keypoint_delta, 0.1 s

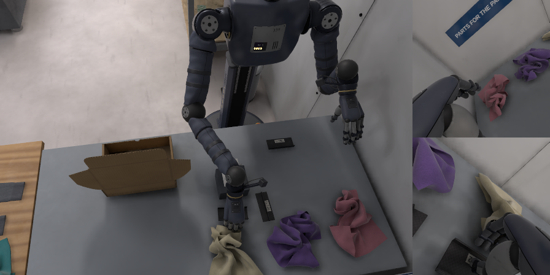R 149 1179 299, 0 100 1, 4 1 -100, 21, tips 15 29 124, 21 65 125, 4 65 125, -13 65 122, -27 67 109. L 524 943 573, 4 97 -25, -15 26 95, 96, tips 15 12 123, 21 -106 124, 4 -106 125, -13 -107 122, -28 -104 102. Base. Camera 1196, 2 87 49, 100 -3 0

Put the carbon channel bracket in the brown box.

R500502500500500493499500508t500504500i500496500m500495500r500495500l500495500 L500500500 B500500500
